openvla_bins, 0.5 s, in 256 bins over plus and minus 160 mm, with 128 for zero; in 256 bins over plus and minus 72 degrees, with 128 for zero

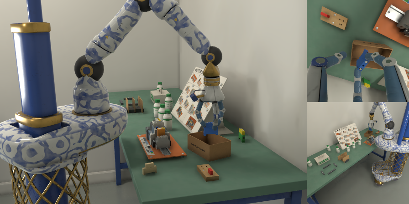R 220 81 1233, 4 97 23, -9 -22 97, 49, tips 0 -40 147, 26 14 147, -25 14 147. Base. Camera 516, -2 -97 -24

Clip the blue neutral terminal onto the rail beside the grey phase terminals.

30 150 140 127 119 126 62 128 128 128 128 128 128 128 128 128 128 128 128
